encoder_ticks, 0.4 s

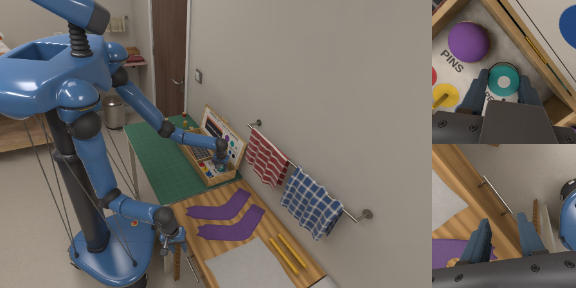R joints 33 3 112 8 -102 -120, 439 -410 92, 26 0 -97, -97 1 -26, 40. L joints -10 36 52 -15 -85 77, 657 172 39, 11 24 -97, 91 -41 0, 47. Torso joints 706. Base. Camera 468 -1004 1108, 9 79 -60, 99 -4 10
2421,2078,3321,2142,891,685,40,1936,2463,2639,1881,1083,2921,47,706,0,0,2048

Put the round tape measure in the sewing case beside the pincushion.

2422,2078,3321,2142,891,685,40,1936,2462,2636,1881,1088,2922,41,706,0,0,2048
